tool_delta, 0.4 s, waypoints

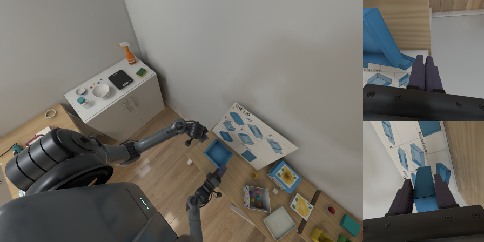R 263 831 37, 69 3 72, -15 98 10, 39. L 141 754 232, 35 92 18, -49 1 87, 6. Base. Camera 936, 0 92 40, 100 0 0

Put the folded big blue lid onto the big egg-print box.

R511473488486489577490 L503531477504478516494
